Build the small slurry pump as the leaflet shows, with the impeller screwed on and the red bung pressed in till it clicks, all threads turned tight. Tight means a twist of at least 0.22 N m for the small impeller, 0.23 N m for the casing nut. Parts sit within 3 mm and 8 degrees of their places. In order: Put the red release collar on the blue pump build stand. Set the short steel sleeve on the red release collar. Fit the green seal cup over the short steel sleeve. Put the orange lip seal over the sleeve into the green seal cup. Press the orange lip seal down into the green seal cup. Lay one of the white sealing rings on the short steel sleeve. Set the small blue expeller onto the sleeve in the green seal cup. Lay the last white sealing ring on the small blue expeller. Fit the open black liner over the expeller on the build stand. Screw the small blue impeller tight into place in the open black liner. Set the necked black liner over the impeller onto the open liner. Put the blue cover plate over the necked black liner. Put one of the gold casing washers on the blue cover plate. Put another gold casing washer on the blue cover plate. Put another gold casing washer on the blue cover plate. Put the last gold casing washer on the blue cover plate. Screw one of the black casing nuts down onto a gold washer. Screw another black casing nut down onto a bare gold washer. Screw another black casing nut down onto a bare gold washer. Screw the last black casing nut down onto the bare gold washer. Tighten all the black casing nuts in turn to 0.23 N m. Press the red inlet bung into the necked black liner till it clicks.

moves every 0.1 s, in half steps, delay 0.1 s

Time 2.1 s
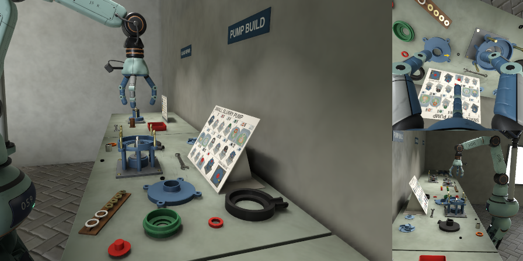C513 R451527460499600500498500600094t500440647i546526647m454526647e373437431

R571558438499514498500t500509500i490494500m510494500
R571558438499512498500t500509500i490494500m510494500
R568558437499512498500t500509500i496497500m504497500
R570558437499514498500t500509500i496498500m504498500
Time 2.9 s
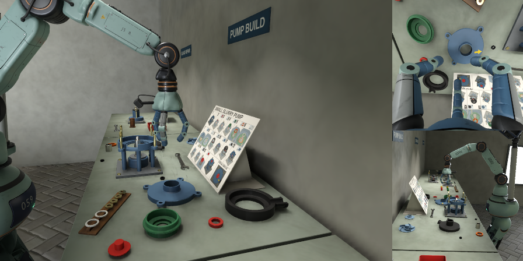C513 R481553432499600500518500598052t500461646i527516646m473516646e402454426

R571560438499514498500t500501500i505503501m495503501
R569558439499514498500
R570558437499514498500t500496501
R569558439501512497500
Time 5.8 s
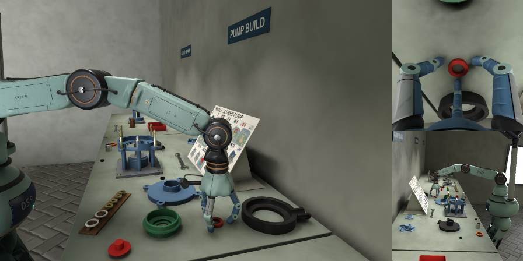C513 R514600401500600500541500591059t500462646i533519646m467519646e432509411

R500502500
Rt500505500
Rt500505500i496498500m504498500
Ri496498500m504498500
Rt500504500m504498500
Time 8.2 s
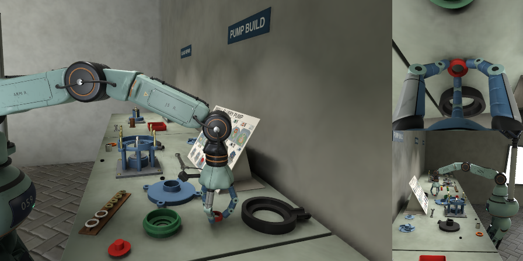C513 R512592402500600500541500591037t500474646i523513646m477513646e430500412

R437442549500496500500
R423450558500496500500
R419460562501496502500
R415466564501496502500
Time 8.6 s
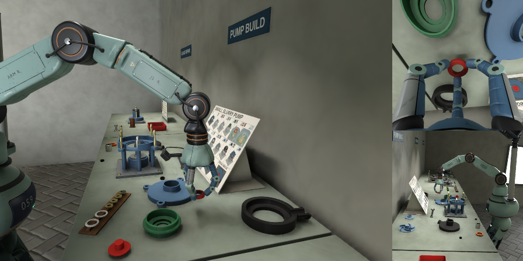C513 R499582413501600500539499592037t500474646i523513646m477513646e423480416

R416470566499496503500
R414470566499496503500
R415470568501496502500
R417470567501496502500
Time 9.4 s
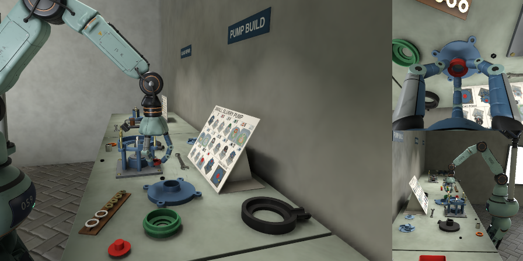C513 R462568446501600500533500595037t500474646i523513646m477513646e395449432

R439466588501496502500
R444466592501496502500
R451466593501496502500
R456466595501496502500m514494495
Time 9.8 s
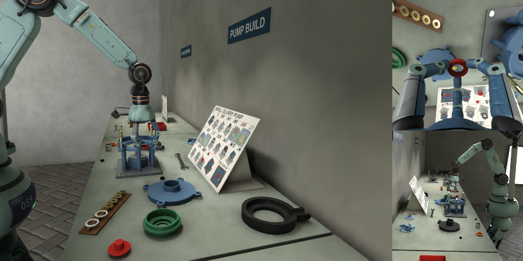C513 R449560466501600500530500595037t500474646i523513646m477513646e385444438

R462464599501494502500
R465466600
R468470603501496502500
R468480603501496502500
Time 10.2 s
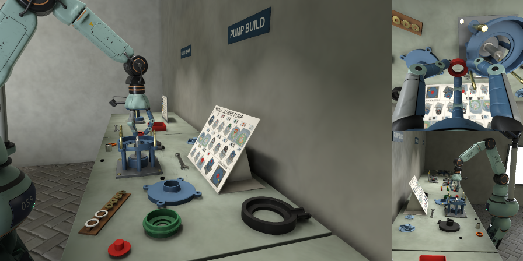C513 R442554485501600500527500596037t500474646i523513646m478514646e382443443

R471500599501496502500
R475518589503496501500
R482536561503496501500
R491546528
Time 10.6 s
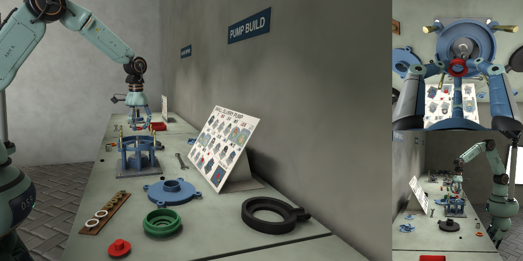C513 R436556506500600500524500597037t500474646i524513646m478514646e383448455

R498538510
R501524502500500500500
R500512500
hold
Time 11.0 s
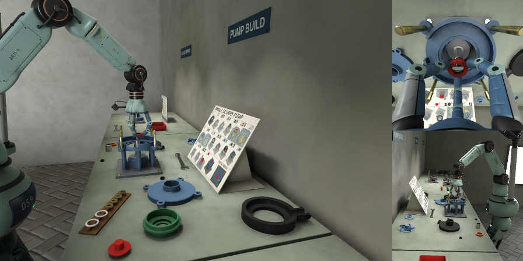C513 R436562508500600500524500597037t500474646i524513646m478514646e384450457

hold
Rt500509497i486494494m513492494
hold
hold
hold
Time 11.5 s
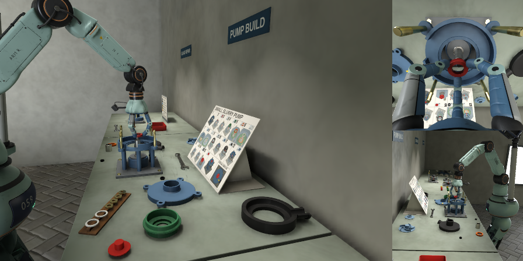C513 R436562508500600500524500597037t500474646i523514646m477513646e385450457

R500502500
R496504500
R494508501
R496508502
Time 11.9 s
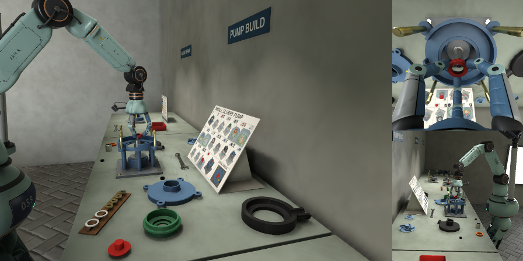C513 R435563508500600500524500597036t500474646i523514646m477513646e384450457

R500510500
R502510499
R500510500
R500510500
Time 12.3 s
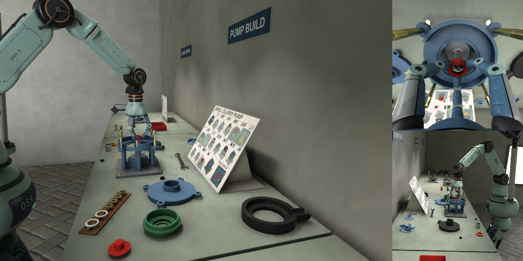C513 R435565508500600500524500597036t500474646i523514646m477513646e385451458

R500508500
R500508500
R500508500
R500506500i487493495m514494494
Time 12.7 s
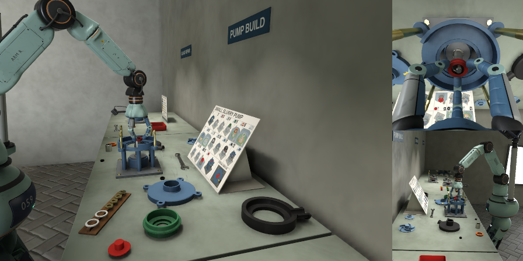C513 R435567508500600500524500597036t500474646i523513646m477513646e386452459

R500508500
R502510499
R502510499
R500510500
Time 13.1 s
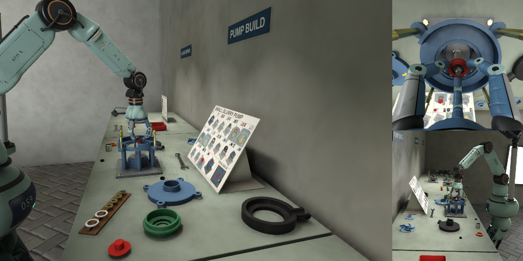C513 R435569508500600500523500597037t500474646i524513646m478514646e387453459

R500510500
R500510500
R500510500
R502508499
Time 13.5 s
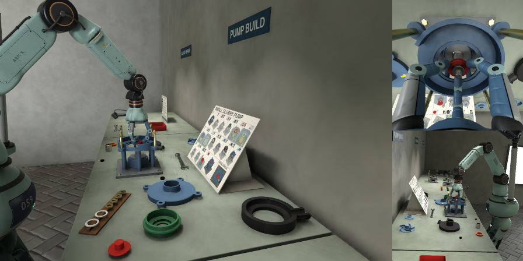C513 R435571508500600500523500597037t500474646i524513646m478514646e387454460

R502508499
R500510500
R500510500
R500510500
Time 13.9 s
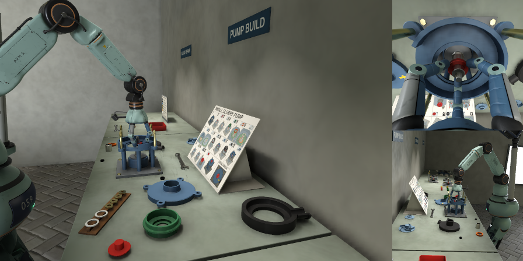C513 R435573508500600500523500597037t500474646i524513646m478514646e388455461

R500510500
R502508499
R502506499i485494494m512492494
R500504500
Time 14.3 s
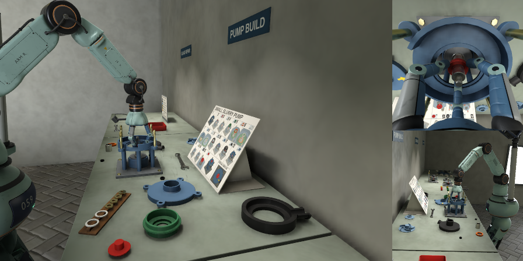C513 R435575508500600500523500597037t500474646i524513646m478514646e389455461

hold
hold
Rt500507498i488495496m510494496
Rt500503499i496498499m504498499
Rt500499500i501500500m499500500
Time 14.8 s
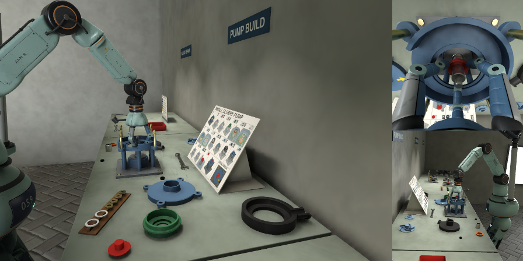C513 R435576508500600500523500597037t500474646i524514646m478513646e389455461

Rt500497500i503501500m498502500
Rt500495500i504502500m496502500
Rt500494500i505503500m494503500
Ri503502500
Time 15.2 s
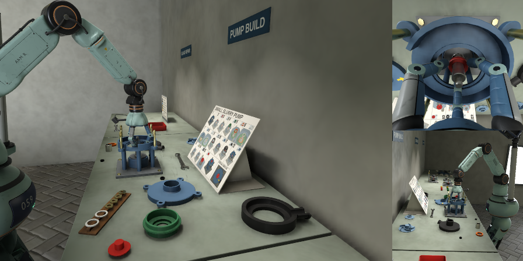C513 R435576508500600500523500597044t500470646i527515646m475515646e389455461

hold
Ri501501500m496502501
Rm496502501
R502500499m495502501
R502494499
R500488500m494502501
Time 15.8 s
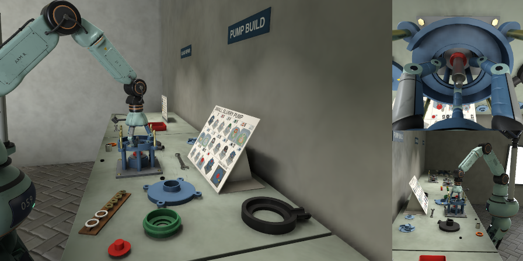C513 R435575508500600500523500597050t500467646i529517646m472516646e388455461

R500478500
R501466502m499500500
R498446505m502499500
R493428510
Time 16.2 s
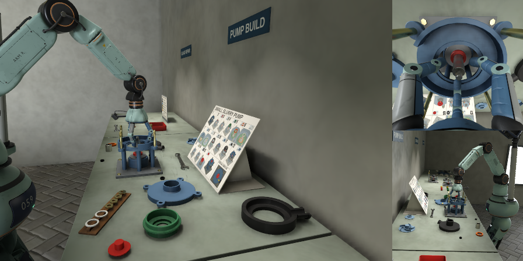C513 R435569508500600500524500597054t500466646i529517646m468518647e386452459

R488416526
R482416546
R470440569
R462472588
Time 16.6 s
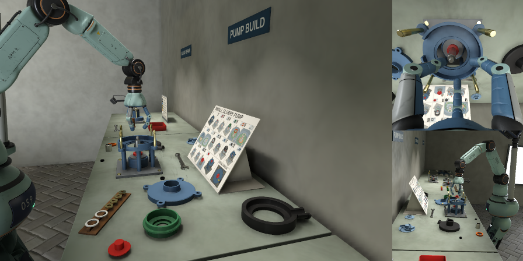C513 R432552516500600500524500597052t500466646i529517646m470517647e380449459

R459504596
R457524597
R454534592502502499500
R450536587
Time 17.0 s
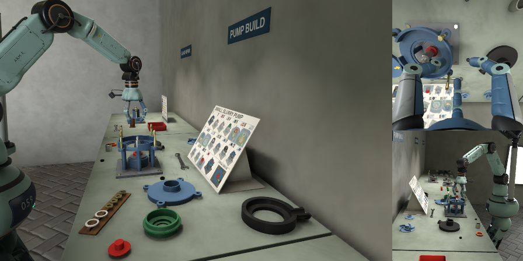C513 R423553537500600499524501597052t500466646i529517646m470517647e379456472

R440538581
R433542575501500502500
R427542567
R421542557
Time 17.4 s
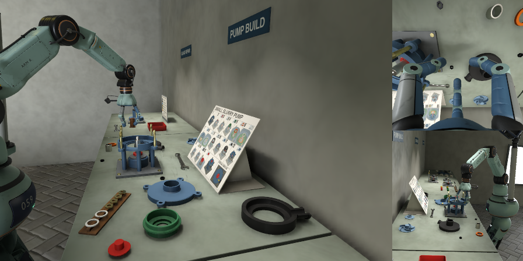C513 R412561552500600499525501597052t500466646i529517646m470517647e376463481

R413544549
R411546541502502499500
R415550535
R424554531
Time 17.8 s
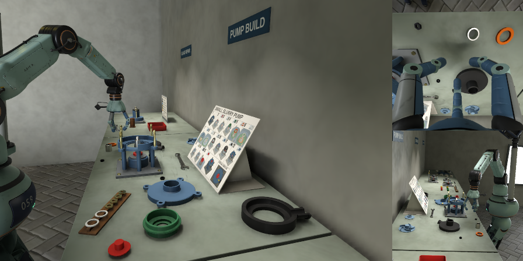C513 R391572565501600500525500597052t500466646i529517646m470517647e367469491

R447554523
R469550514
R487536506
R496522502
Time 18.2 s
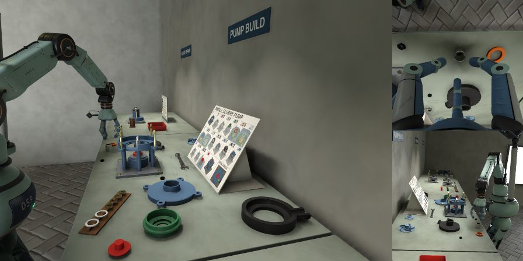C513 R381583569501600500525500597052t500466646i529517646m470517647e364475496

R500510500
hold
hold
hold
hold
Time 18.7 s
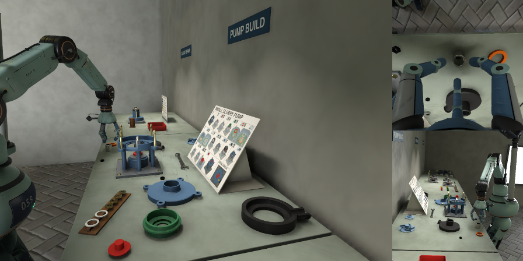C513 R381585569500600500525500597052t500466646i529517646m470517647e364476497

R496510500
R494522501
R495534503
R498540501501500502500
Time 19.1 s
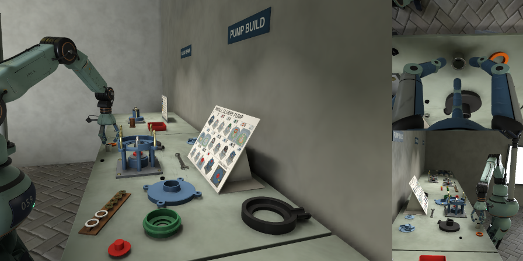C513 R380590569500600500525500597052t500466646i529517646m470517647e364478498

R500530500
R502518499
R500508500
hold
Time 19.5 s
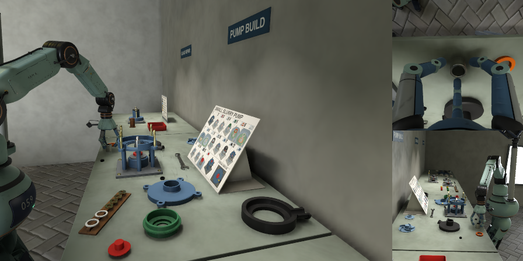C513 R380594569500600500525500597052t500466646i529517646m470517647e365480499

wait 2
Rt500504500i496498500m505498500
hold
Rt500504500
Rt500504500i496498500m505497499
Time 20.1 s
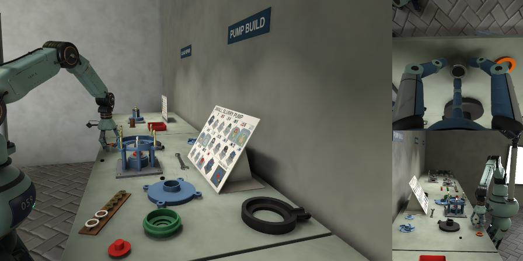C513 R380594569500600500525500597045t500470646i527515646m474515647e365480500

Rt500504501i496498501m505497500
Rt500504500i496498500
Rt500504500i496497500m504498500
Rt500505500i495497500m504497500
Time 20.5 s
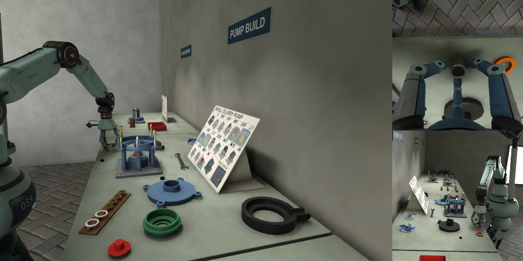C513 R380594569500600500525500597036t500474647i523513647m478513647e365480499

Rt500505500m501500500
Rt500505500i500500499
Rt500502499i496498498m505498498
Rt500506497i491495496m510494496
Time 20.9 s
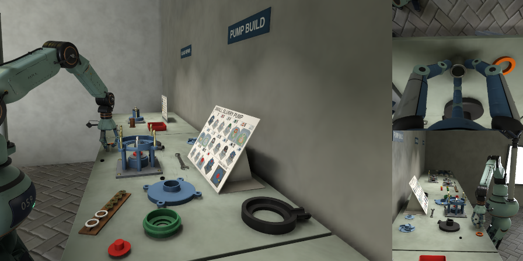C513 R379594569500600500525500597031t500478647i521513647m479513647e365480499

Rt500506497i488493495m512492495
Rt500507497
hold
Rm511494495
hold
Rt500508497
Ri488494495m512494495
R500496500
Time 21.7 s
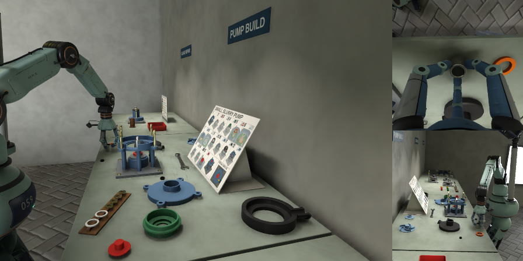C513 R380594569500600500525500597029t500478646i520512646m480511647e365480500

R500490500t500509496m512493494
R500482500i487493494
R500474500m513493494
R504458498
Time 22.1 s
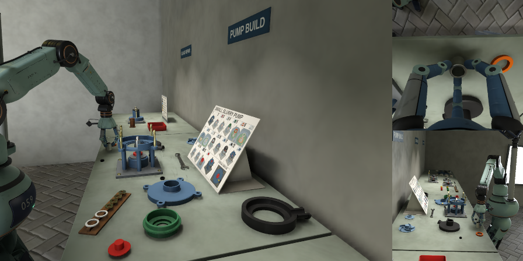C513 R380591569500600500525500597029t500479646i520512646m481511646e365478498

R509440496t500510496i486492494m514492494
R525426488
R544418482
R562426473m514492493
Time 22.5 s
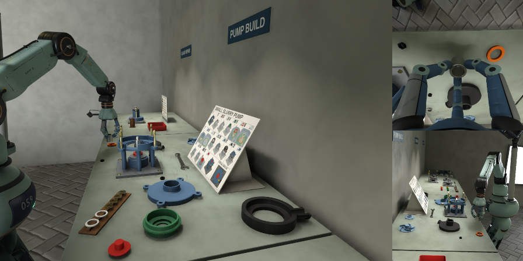C513 R385575567500600501525499597029t500478646i520511646m481511647e366470492

R578442468
R586456462
R588464457
R584468448499498498500
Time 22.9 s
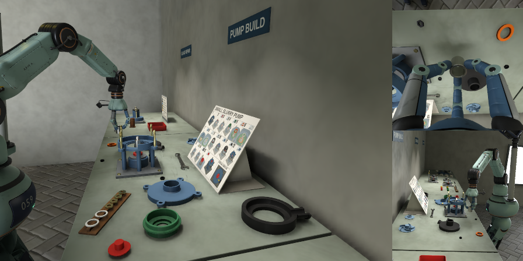C513 R403565559499600501525499597029t500478646i520511647m481511647e373465485

R579470437
R571470430
R563472422
R558474416
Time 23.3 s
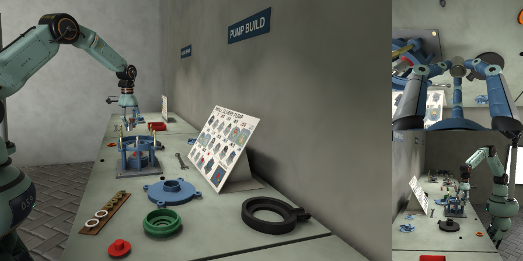C513 R419558543500600501525499597028t500478646i520511647m481511647e379458475

R550474413
R546476408500498500500
R542478405
R541486408
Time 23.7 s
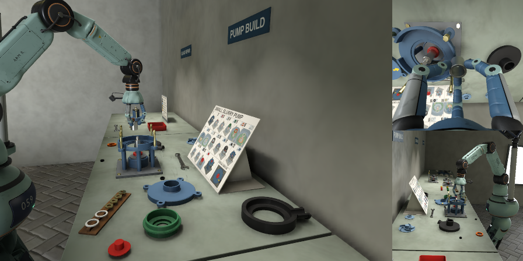C513 R429553523500600501524499597028t500478646i520511647m481511646e380450462

R538498412
R530514431
R517530461
R507534486
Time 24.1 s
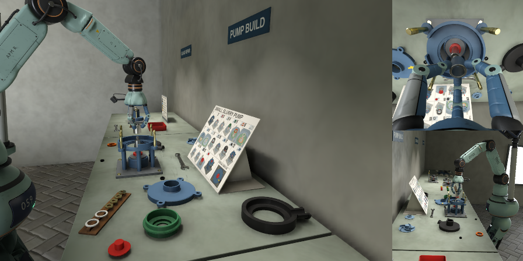C513 R435555509499600501524499597028t500478646i520511647m481511646e381448455

R503528496
R499516498
hold
R500500500
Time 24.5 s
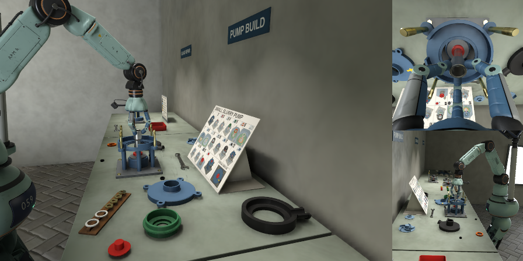C513 R435560508500600501524499597028t500478646i520511647m481511646e383449456

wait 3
Ri485493493m514493493
hold
hold
R498500501
R496502502
R497504499
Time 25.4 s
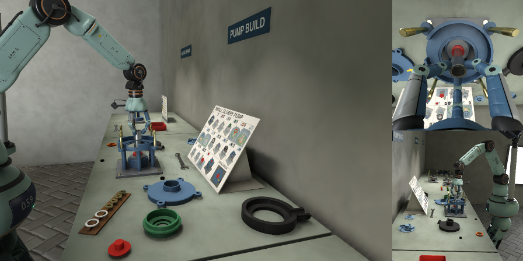C513 R435560508500600501524499597028t500479646i520511646m481511646e383449456

R499504498
R500504500
R500504500
R500506500
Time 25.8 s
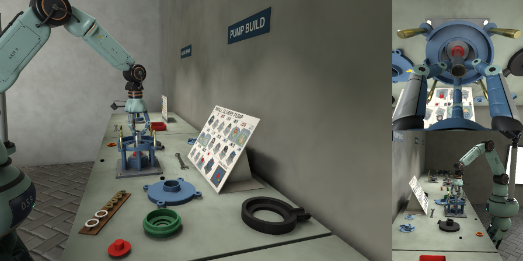C513 R435561508500600501524499597028t500479646i520511646m481511646e384450456

R500506500
R500506500
R500508500
R500510500
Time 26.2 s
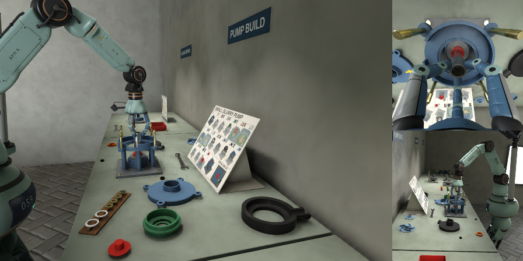C513 R435563508500600501524499597028t500479646i520511646m481511646e384450457

R500512500
R500510500
R500510500
R500510500
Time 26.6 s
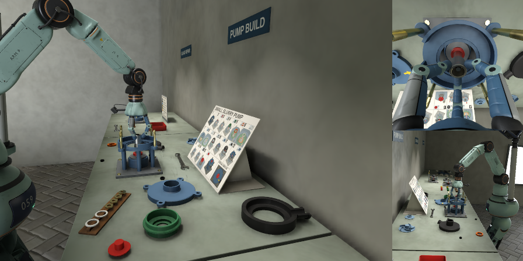C513 R435566508499600501524499597028t500479646i520511646m481511646e385451458

R500510500
R500510500
R500510500
R499510498
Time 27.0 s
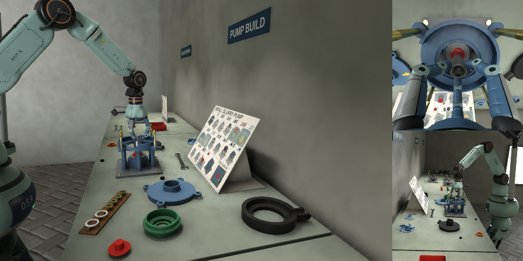C513 R435568508500600501524499597028t500479646i520511646m481511646e386452459

R499510498
R500510500
R500510500
R500510500
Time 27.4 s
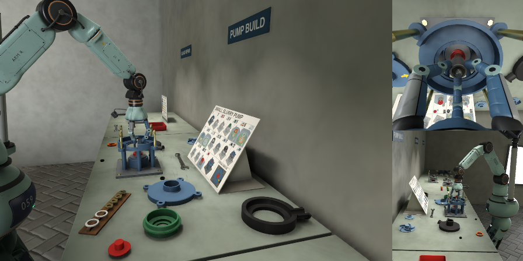C513 R435570508499600501524499597028t500479646i520512646m481511646e387453459

R500510500
R500508500
R500508500
R500510500
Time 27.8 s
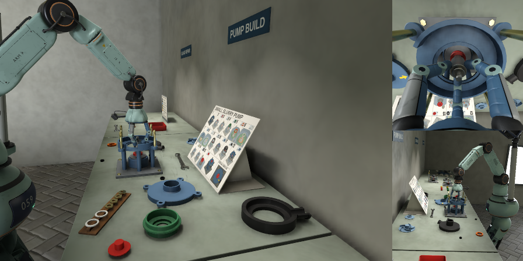C513 R435572508500600501524499597028t500479646i520512646m481511646e387454460

R502510499
R502510499
R500510500
R500510500
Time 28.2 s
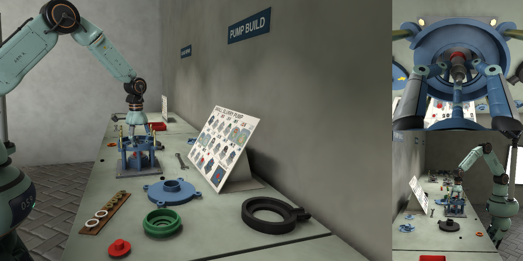C513 R435575508500600501524499597028t500479646i520512646m481511646e388455461

R500510500
R500508500
hold
hold
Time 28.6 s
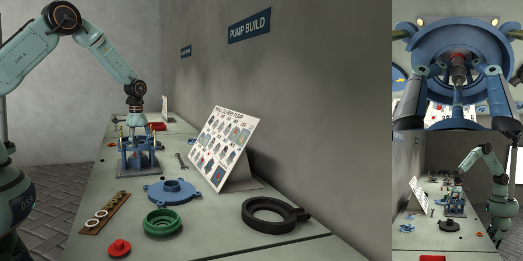C513 R435576508500600501524499597028t500479646i520512646m481511646e389455461

R500500500
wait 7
Rt500507497i490495496m510495496
Rt500502499i497499499m503498499
R500502500t500499500i501501500m499501500
Rt500497500i503502500m497502500
Rt500494500i504502500m496503500
Rt500480500i516509500m484509500
Rt500471500i524514500m476514500
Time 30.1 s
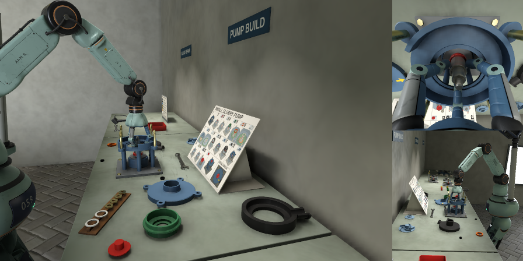C513 R435576508500600501524499597041t500471647i525515647m477514646e389455461

Rt500467500i531518499m464520498
R500504500498500501500t500468500i533519499m461521497
Rt500465499i536521497m458523495
Rt500461498i540522496m456525494
